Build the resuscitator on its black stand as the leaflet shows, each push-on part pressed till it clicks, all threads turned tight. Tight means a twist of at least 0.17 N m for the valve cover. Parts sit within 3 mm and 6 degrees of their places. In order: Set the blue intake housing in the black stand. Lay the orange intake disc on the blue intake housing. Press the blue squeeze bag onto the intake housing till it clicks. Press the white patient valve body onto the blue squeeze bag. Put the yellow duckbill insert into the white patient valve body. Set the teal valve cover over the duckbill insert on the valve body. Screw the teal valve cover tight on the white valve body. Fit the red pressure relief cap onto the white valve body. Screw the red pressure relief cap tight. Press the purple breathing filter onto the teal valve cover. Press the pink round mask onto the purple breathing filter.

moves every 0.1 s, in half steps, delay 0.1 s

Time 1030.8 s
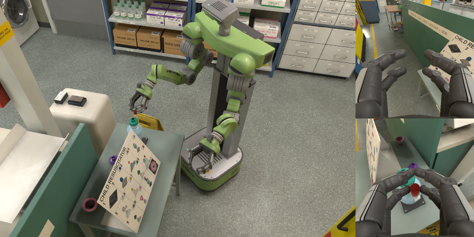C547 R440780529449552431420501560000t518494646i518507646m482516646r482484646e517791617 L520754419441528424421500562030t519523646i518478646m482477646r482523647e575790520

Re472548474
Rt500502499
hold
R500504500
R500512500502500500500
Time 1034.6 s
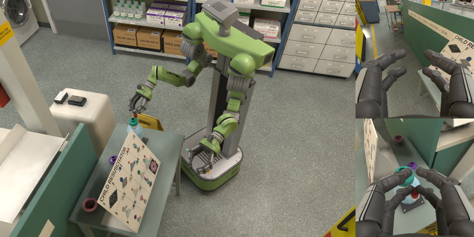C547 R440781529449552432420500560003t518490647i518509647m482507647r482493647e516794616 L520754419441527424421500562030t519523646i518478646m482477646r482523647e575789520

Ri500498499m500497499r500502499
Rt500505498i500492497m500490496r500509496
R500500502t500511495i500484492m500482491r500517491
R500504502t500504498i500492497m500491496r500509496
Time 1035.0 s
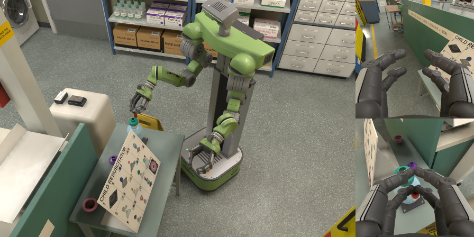C547 R440781529449552432420500560000t518494647i518506647m482506647r482494647e516794616 L520754419441527424421500562030t519523646i518478646m482477646r482523647e575789520

R500510500i500494498m500493497r500507497
R500516496t500503498m500494497
R500522494t500503498r500506497
R500522496i500495497m500494497
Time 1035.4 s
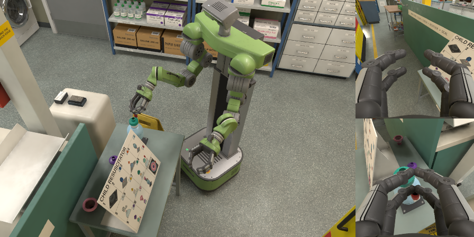C547 R440782529448551431420500560000t518493647i518506647m482506647r482495647e516795616 L521754419441527424421500562030t519523646i518478646m482477646r482523647e575789520

hold
Rm500494498r500505498
Rt500503499i500495498r500504498
R500522498m500494498
R498526496i500495498m500495498
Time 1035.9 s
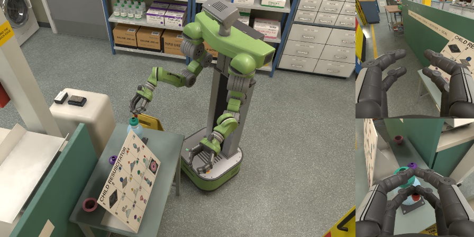C547 R440782529448551431420499560000t518493646i518506646m482506647r482495646e516795617 L521754419440527424421500562030t519523646i518478646m482477646r482523647e575789520

R498532492
R498538490r500503498
R498542490m500495498
R498544492r500502499
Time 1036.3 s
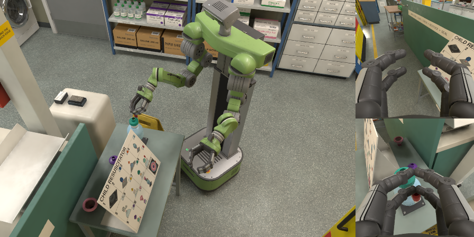C547 R440782528447550431420499560000t518493647i518505646m482507646r482495645e516795616 L521753420440527424421500562030t519523646i518478646m482477646r482523647e575789520

R496542494i500496498m500495499
R496530498t500502498m500495499
R498518502r500501500
R498506504m500496499
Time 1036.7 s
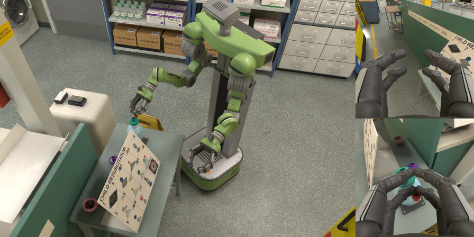C547 R440782529448551431420499560000t518493646i518505646m482507645r482495645e516795616 L521754420440527424421500562030t519523646i518478646m482477646r482523647e575789520

R498496506
R500494506
R502492504m500497499r500501499
R502492504t500498500i500502500m500502500r500496500
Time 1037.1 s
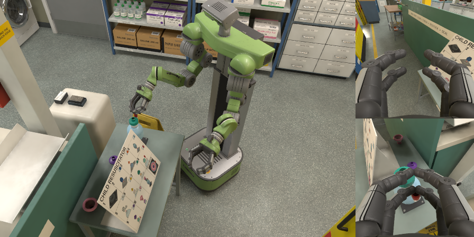C547 R440782529449552432420500560000t518492646i518505646m482507646r482494645e516794616 L520754419441528424421500562030t519523646i518478646m482477646r482523647e575789520

R502494504t500489501i500512501m500513501r500486501
Rt500484501i500518501m500519501r500480501
Ri500517501r500483501
Ri500510500m500509500r500491500
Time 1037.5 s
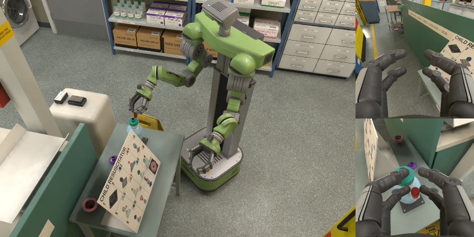C547 R440781529449552432420500560025t518478647i518519647m482522646r482478646e516794616 L520754419441527424421500562030t519523646i518478646m482477646r482523647e575789520

Rt500498500m500503500
Rr500501500
R502502502t500501500m500499500
R500512502
R500522500t500503500i500497500
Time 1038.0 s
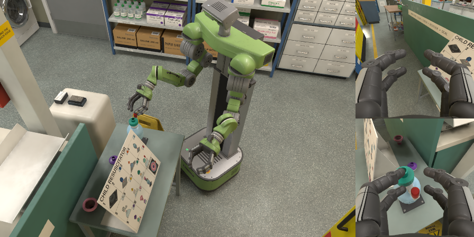C547 R440781529449552432420500560031t518477647i518523647m482525646r482476646e516794617 L520754419441527424421500562030t519523646i518478646m482477646r482523647e575789520

R500524500t500505500i500495500m500496500r500504500
R502520500t500505500i500495500
R502510502t500505500i500495500m500496500r500504500
R502506502t500505500i500495500m500496500r500504500
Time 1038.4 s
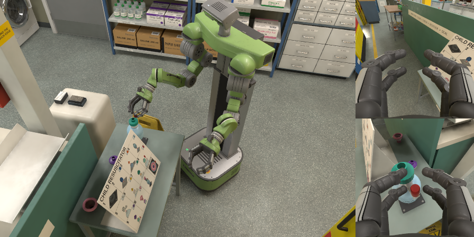C547 R440786529449552432420500560022t518482647i518519647m482521646r482479646e517796618 L520754419441527424421500562030t519523646i518478646m482477646r482523647e575789520

Rt500505500i500495500m500496500r500504500
Rt500505500i500495500m500496500r500504500
Rt500505500i500494500m500496500r500504500
Rt500505500i500494500m500496500r500504500
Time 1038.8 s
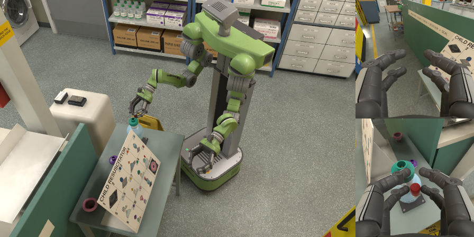C547 R440787529449552432420500560010t518488647i518514647m482517646r482483646e518796618 L520754419441527424421500562030t519523646i518478646m482477646r482523647e575789520

Rt500505500i500494500m500500501r500505500
Rt500505500i500494500m500501500r500499500
Rt500501499i500498499m500498499r500502499
Rt500503498i500494497m500491497r500507497
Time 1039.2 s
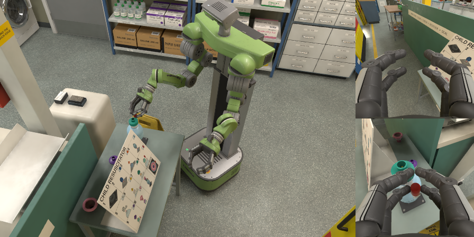C547 R440786529449552432420500560000t518493647i518508647m482518647r482484647e518796618 L520754419441527424421500562030t519523646i518478646m482477646r482523647e575789520

Rt500508495i500487493m500483494r500516494
R500498502t500514493i500480489m500476490r500523490
R500490502t500508496i500489494m500485494r500514494
R502482502t500501500i500498499m500495498r500504499
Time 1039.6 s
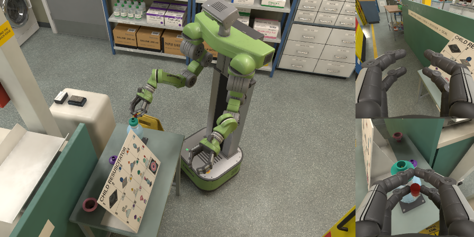C547 R440786529449552432420500560000t518494645i518505645m482515646r482486646e517796618 L520754419441527424421500562030t519523646i518478646m482477646r482523647e575789520

R502486502t501500500i500499500
Ri500499499
Rt500501499
hold
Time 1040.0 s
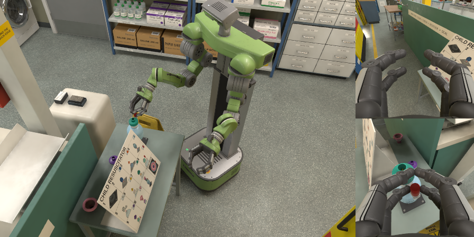C547 R440784529449552432420500560000t519493646i518507646m482516646r482485647e517795617 L520754419441527424421500562030t519523646i518478646m482477646r482523647e575789520

R500498502
R500494502i500497499
R502490502
R502492502
hold
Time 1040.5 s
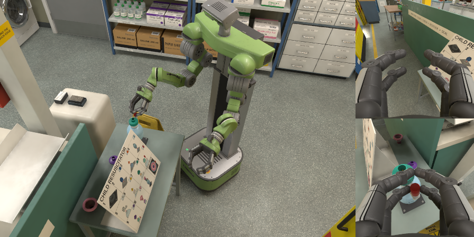C547 R440783529449552432420500560000t518493646i518507645m482516646r482485647e517795617 L520754419441527424421500562030t519523646i518478646m482477646r482523647e575789520

hold
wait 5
R500506502
R500512502
R502518504
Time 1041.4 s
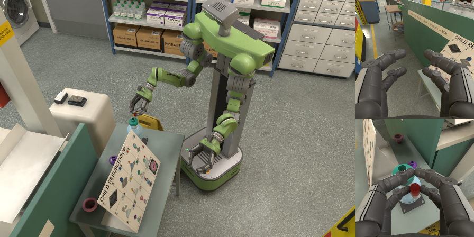C547 R440784529449552432420500560000t518493646i518506645m482516646r482485647e517795617 L520754419441527424421500562030t519523646i518478646m482477646r482523647e575789520

R502518504
hold
hold
R500502500
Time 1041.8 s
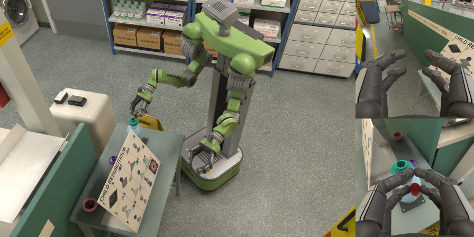C547 R440787529449552432420500560000t518493646i518506645m482516646r482485647e518796618 L520754419441527424421500562030t519523646i518478646m482477646r482523647e575789520

hold
hold
Rt501500500i500499500m500496499r500504499
R500504502t500493501i500507501m500501500r500499500
Rt500487501i500514501m500505500r500494500
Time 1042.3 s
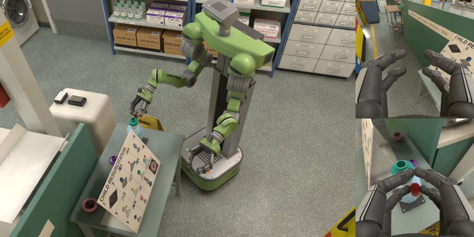C547 R440787529449552432420500560000t519492646i518507646m482516646r482485647e518796618 L520754419441527424421500562030t519523646i518478646m482477646r482523647e575789520

Rt500486501i500515501m500506500r500493500
Rm500506500r500493500
Rm500503500r500496500
Rt500501500i500499500m500499500r500501500
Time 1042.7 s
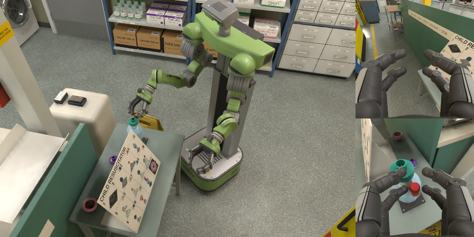C547 R440787529449552432420500560028t519478647i518522647m482522647r482477647e518796618 L520754419441528424421500562030t519523646i518478646m482477646r482523647e575789520

R502488502t500506500i500495500m500495500r500505500
R502474504
R502468504t500506500i500495500m500495500r500505500
R502472504t500506500i500494500m500495500r500505500
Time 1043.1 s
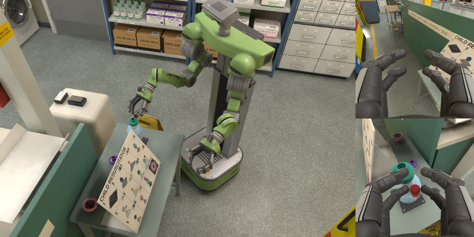C547 R440783529449552432420500560017t519484647i518517647m482518647r482482647e517795617 L520754419441527424421500562030t519523646i518478646m482477646r482523647e575789520

R502482502t500505500m500495500r500505500
R500490502t500506500i500494500m500495500r500505500
Rt500506500i500494500m500495500r500505500
Rt500505500i500494500m500495500r500505500
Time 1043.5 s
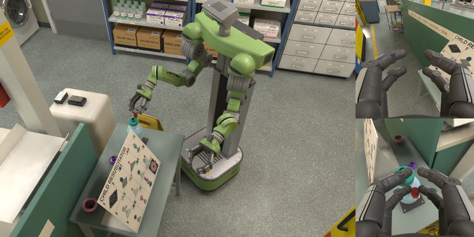C547 R440781529449552432420500560004t519491647i518511647m482512647r482488647e516794616 L520754419441527424421500562030t519523646i518478646m482477646r482523647e575789520

R502500502t500505500i500494500m500495500r500505500
Ri500495500m500495500r500505500
Rm500495500r500506500
R500500502t500504498i500494497m500496498r500504498
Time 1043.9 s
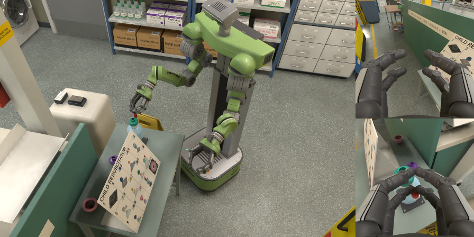C547 R440781529449552432420500560000t519494648i518507648m482507647r482493647e516794617 L520754419441527424421500562030t519523646i518478646m482477646r482523647e575789520

Rt500505498i500492497m500495498r500505498
R500500502
R502506502t500505498i500492497m500495498r500505498
R502512500
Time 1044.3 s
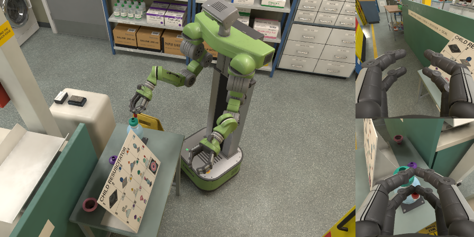C547 R440781529449552432420500560000t519494647i518506648m482506646r482494647e516794617 L520754419441527424421500562030t519523646i518478646m482477646r482523647e575789520

R500518496i500493497
R500524494
Re488528488
R498524496
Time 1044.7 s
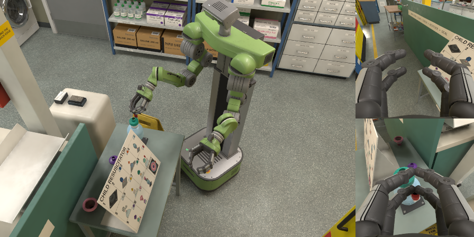C547 R440782529448551431420499560000t519494647i518506648m482506646r482494646e516795616 L521754420440527424421500562030t519523646i518478646m482477646r482523647e575789520

hold
Ri500494497
hold
R500528496t500504498
R498534494m500496499
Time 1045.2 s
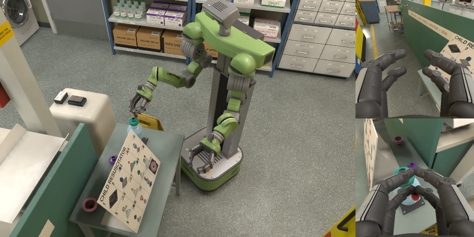C547 R440782529448550431420499560000t519495647i518507647m482506645r482494646e516796616 L521754420440527424421500562030t519523646i518478646m482477646r482523647e575789520

R498540490t500503498i500494497
R498544488
R498546490t500503498r500504498
hold
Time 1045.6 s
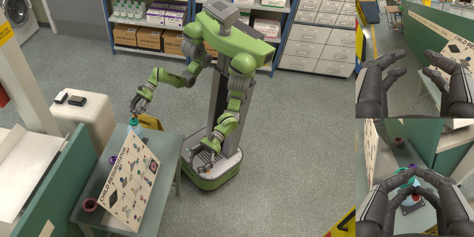C547 R440782528447549431420499560000t519494647i518506647m482506644r482494646e516797616 L521753420440527424421500562030t519523646i518478646m482477646r482523647e575789520

R496538494t500503498i500495498
R498526498
R498514504
R498502506t500503498m500497500
